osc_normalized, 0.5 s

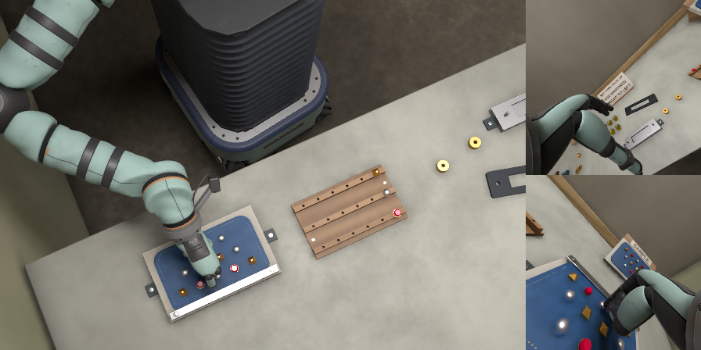R 543 -379 43, 24 -3 -97, 96 -14 24, 0, tips 18 37 67, 14 40 105, 5 37 63. L 494 264 295, 0 0 -100, -100 0 0, 81, tips 13 10 103, 18 -89 104, 3 -90 105. Base. Camera 702 -375 1265, -21 13 -97, 54 84 0

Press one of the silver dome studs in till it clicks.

[-0.005, -0.001, -0.118, -0.002, -0.003, 0.000, 1.00, 0.000, 0.000, 0.000, 0.001, 0.007, 0.004, 0.000, 0.000, 0.000, -0.009, 0.008, 0.002, -0.002, -0.003, 0.000, -1.00, 0.000, 0.000, 0.000, 0.000, 0.000, 0.000, 0.000, 0.000, 0.000, 0.000, 0.000, 0.000]
